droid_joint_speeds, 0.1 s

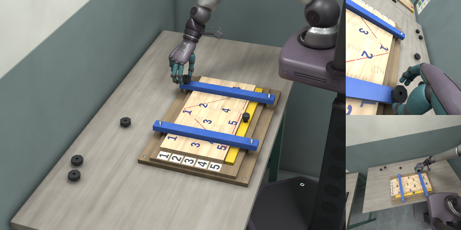R joints 16 52 34 105 29 21 -104, 478 193 78, 1 0 -100, 15 99 0, 47, tips 16 15 124, 24 77 125, 6 78 125, -10 40 66, -21 39 60. Torso joints 784. Base. Camera -345 1691 1148, 41 -70 -59, -87 -49 -2

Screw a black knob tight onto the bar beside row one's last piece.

[-0.37, 0.36, -0.03, -0.93, -0.97, 1.61, -0.74, 0.52, 0.000, 0.000, 0.000, 0.000, 0.000, 0.000, 0.000, 0.000, 0.000, 0.000, 0.000, 0.000, 0.000, 0.000, 0.000, 0.000, 0.000, 0.000, 0.00]
